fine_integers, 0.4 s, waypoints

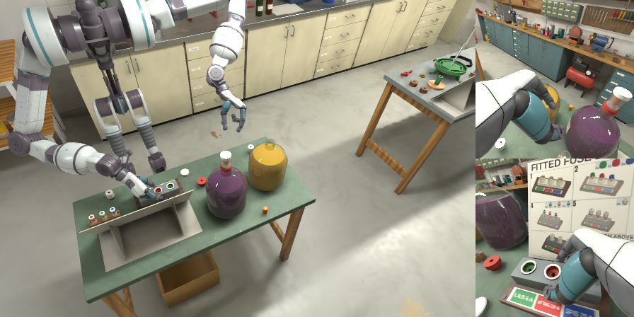R 542 21 52, -1 62 -78, 100 1 -1, 31, tips 22 23 153, 22 92 154, 9 56 79. L 538 422 304, 52 -41 -75, -62 -79 0, 23, tips 21 -27 154, 22 -88 155, 8 -54 93. Base. Camera 1442 -16 1185, -60 31 -74, 45 89 1
54168,2060,5218,-18231,-18397,-6282,3053,2226,2306,15314,2174,9165,15444,874,5631,7856,53820,42199,30423,25880,-8992,9870,2345,2114,-2743,15353,2226,-8811,15497,814,-5445,9289,0,0,0

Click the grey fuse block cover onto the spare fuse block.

54155,2075,5802,-18319,-18299,-6148,1528,2331,5225,14619,2577,6242,14730,883,5637,7859,54017,42231,30504,25880,-8997,9881,2372,2101,-2757,15353,2225,-8840,15496,803,-5453,9307,11,-19,0
